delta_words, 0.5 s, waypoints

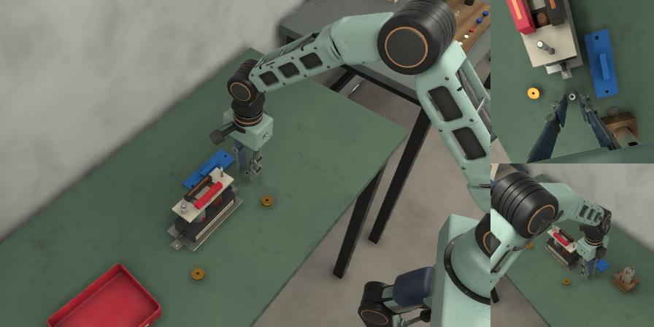R 10 944 726, 0 100 0, -78 0 63, 26. Base. Camera 1841, 0 79 62, 100 -1 0

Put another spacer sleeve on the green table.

R left 29 up 103 near 35 tipaway 0 open 3 B500500500
